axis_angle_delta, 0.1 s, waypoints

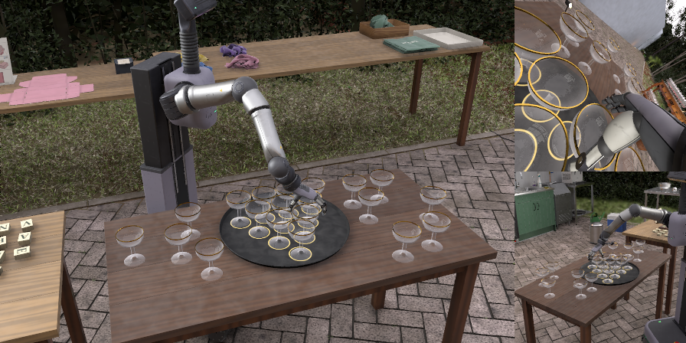R 598 -231 112, -2 1 -100, 94 35 -1, 81, tips 13 -17 100, 18 95 101, 3 95 102, -11 96 99. Base. Camera 1033 -1608 1055, -36 80 -48, 92 40 -3

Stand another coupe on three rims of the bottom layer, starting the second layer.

position: 0.0 0.0 0.8; thumb: 0.0 0.1 0.0; index: 0.0 0.0 0.0; middle: 0.0 0.0 0.0; ring: 0.0 0.0 0.1
base: 0.0 0.0 0.0
